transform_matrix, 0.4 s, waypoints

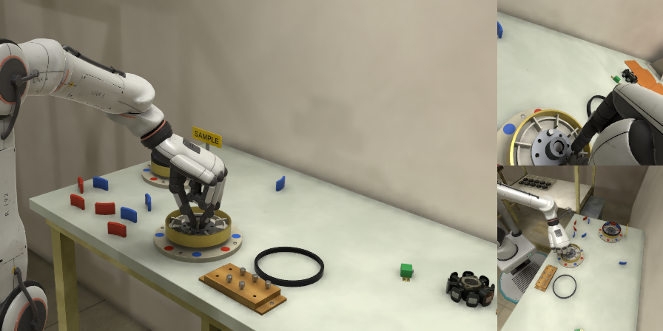R 482 260 920, 0 0 -100, 92 -40 0, 0, tips 21 52 176, 23 79 178, 9 64 89, -15 60 79, -31 59 72. Base. Camera 12 -907 1544, 41 83 -37, 90 -43 4
matrix: 0.400 0.916 0.004 0.482 0.916 -0.400 0.003 0.260 0.005 0.002 -1.000 0.920; gripper: 0.000; thumb: 0.021 0.052 0.176; index: 0.023 0.079 0.178; middle: 0.009 0.064 0.089; ring: -0.015 0.060 0.079; little: -0.031 0.059 0.072
base: 0.000 0.000 0.000

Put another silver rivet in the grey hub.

matrix: 0.400 0.916 0.004 0.483 0.916 -0.400 0.003 0.260 0.004 0.002 -1.000 0.915; gripper: 0.001; thumb: 0.023 0.062 0.173; index: 0.025 0.068 0.174; ring: -0.015 0.061 0.079; little: -0.030 0.059 0.073
